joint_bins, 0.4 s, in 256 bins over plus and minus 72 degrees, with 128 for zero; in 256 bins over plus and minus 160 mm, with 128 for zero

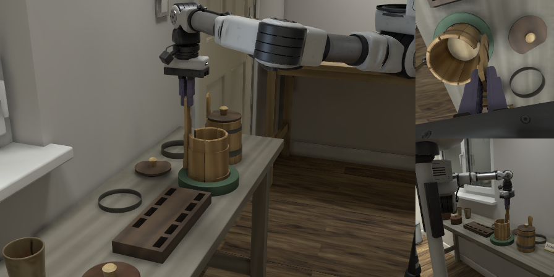R joints -57 99 87 98 -99 -91 48, 758 68 232, 0 0 -100, 100 1 0, 8. Torso joints 645. Base. Camera 229 1261 613, 34 -87 -35, -93 -37 0

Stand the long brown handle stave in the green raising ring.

128 128 128 129 128 128 127 0 128 128 128 128
